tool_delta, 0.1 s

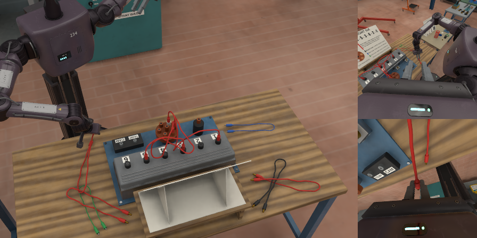R -400 1462 1178, 7 86 50, -99 1 14, 14. L -173 957 1447, -47 57 -68, -82 0 57, 23. Base. Camera 1590, 1 76 65, 100 -1 0

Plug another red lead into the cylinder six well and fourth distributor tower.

R494490504498500497487 L500500500 B500500484
